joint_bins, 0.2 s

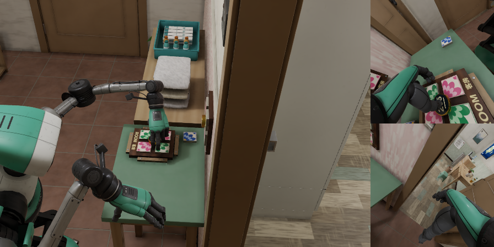R joints 153 57 -79 97 -87 102 -140, 536 -254 284, 0 0 -100, 100 0 0, 96, tips 15 -12 123, 21 106 124, 4 106 125, -13 107 122, -28 104 102. L joints 116 64 -75 85 123 -87 -58, 578 276 56, 0 -2 -100, -11 99 -2, 57, tips 15 -11 125, 24 -83 126, 7 -83 126, -10 -40 66, -22 -40 60. Torso joints 60. Base. Camera 590 -869 1138, 7 75 -65, 100 -6 3

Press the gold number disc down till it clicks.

128 128 128 128 128 128 128 255 128 128 128 128 128 128 128 128 128 128 128 128 128 128 128 126 129 128 130 128 130 128 151 128 128 128 128 128 128 128 128 128 128 128 128 128 128 128 128 128 128 128
